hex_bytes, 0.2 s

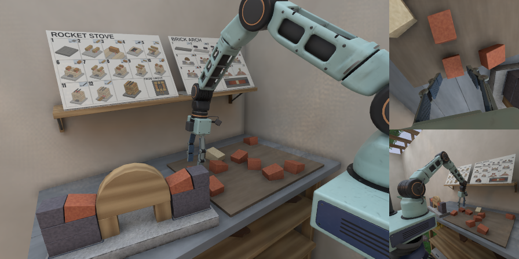R -17 356 780, -15 99 -7, 47 1 -88, 74. Base. Camera 1222, -1 27 96, 100 5 0

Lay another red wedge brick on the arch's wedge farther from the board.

8148078CD7EC8247E6765800800800
